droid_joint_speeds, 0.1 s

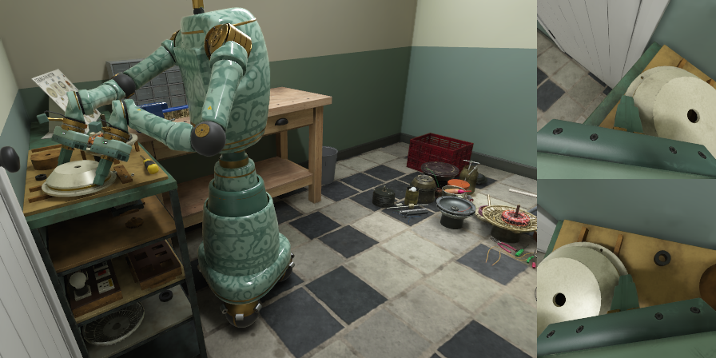R joints 71 -3 -74 65 61 -82 -120, 605 85 871, 47 19 -86, 48 -87 7, 0. L joints 41 36 -51 116 53 -124 -56, 511 243 865, 54 31 -78, 51 -86 1, 0. Torso joints 311. Base. Camera 487 1224 1237, -42 -80 -42, -87 49 -5

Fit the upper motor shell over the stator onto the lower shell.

[0.02, 0.03, 0.02, 0.10, 0.05, -0.10, 0.06, 1.00, 0.02, -0.01, 0.04, 0.02, 0.07, -0.08, 0.01, 1.00, 0.000, 0.000, 0.000, 0.00]
